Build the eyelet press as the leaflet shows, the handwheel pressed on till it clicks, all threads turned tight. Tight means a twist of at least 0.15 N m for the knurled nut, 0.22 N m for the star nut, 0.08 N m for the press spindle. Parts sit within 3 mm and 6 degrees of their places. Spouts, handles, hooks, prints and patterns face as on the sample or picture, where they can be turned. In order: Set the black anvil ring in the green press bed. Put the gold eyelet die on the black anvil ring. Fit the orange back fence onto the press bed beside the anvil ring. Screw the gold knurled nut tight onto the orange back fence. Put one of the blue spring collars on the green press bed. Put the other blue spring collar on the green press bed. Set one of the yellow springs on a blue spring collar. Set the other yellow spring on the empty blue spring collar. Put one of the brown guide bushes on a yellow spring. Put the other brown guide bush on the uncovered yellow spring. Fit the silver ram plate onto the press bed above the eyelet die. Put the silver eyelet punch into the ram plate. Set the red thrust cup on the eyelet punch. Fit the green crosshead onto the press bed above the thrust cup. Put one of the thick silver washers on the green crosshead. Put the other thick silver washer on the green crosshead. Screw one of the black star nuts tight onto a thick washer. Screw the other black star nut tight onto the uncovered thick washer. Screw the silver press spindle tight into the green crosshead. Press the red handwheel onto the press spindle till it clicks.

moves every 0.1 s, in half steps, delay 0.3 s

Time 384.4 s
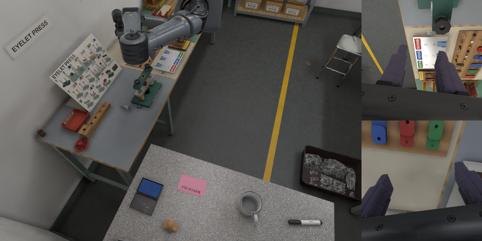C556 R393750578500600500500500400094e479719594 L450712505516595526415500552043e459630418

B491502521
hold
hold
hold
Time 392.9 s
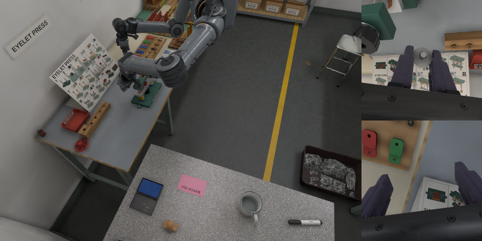C556 R397750561500600500512500401094e480719587 L409735473470591528431500428026e482644408

L513478510487532490500
L515482510487532490500
L515486510486532492500
L513486510485532494500e473470526
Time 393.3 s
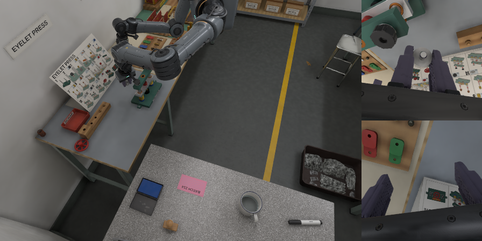C556 R397750561500600500512500401094e480719587 L413729476484596525415499448026e476638413

L513484510484532496500
L513484510484532496500
L512486509484532496500
L512486509484532498500
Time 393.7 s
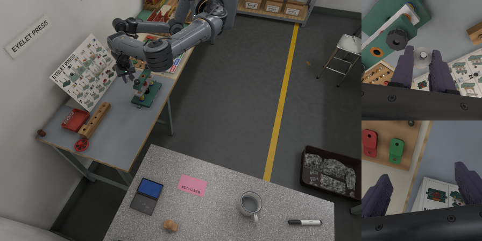C556 R397750561500600500512500401094e480720587 L416726478495598517404500471026e469633419

L512484509486532499500
L512486509486532499500e481462531
L510490508483532500500e477456541
L510492508484532502500e482466536
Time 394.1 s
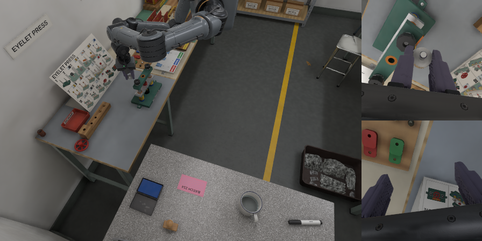C556 R397750561500600500512500401094e480720587 L419722480499600505400499495026e464628425

L510494508483532504500
L510494508483532504500
L507496509485532505500
L509496510487532506500
